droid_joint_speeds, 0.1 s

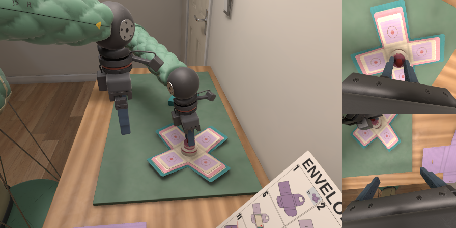R joints -25 125 24 121 114 -70 42, 626 -394 247, 0 0 -100, 0 -100 0, 110. L joints 87 -6 -93 67 -99 84 -106, 821 -326 71, 14 0 -99, 0 -100 0, 27. Torso joints 615. Base. Camera 641 -875 586, 17 79 -59, 98 -21 0

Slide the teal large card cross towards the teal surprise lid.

[0.00, 0.00, 0.00, 0.00, 0.00, 0.00, 0.00, 0.00, 0.10, 0.00, 0.06, 0.04, 0.07, 0.09, 0.02, 0.75, 0.002, 0.000, 0.000, 0.00]
